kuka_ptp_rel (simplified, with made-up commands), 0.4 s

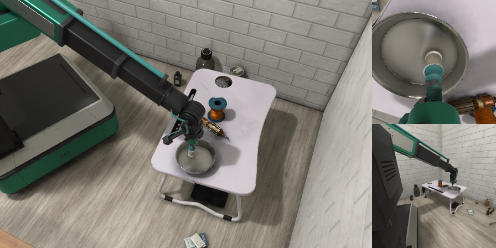R joints 66 67 169 141 0 -67 -66, 341 -663 307, 0 0 -100, 0 100 0, 0. Torso joints 315. Camera -116 -1179 1311, 40 48 -78, 77 -64 0

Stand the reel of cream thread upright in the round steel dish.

PTP_REL {A1 0.04, A2 -0.15, A3 0.4, A4 0.4, A5 0.01, A6 0.16, A7 -0.05}
GRIP(40.0)
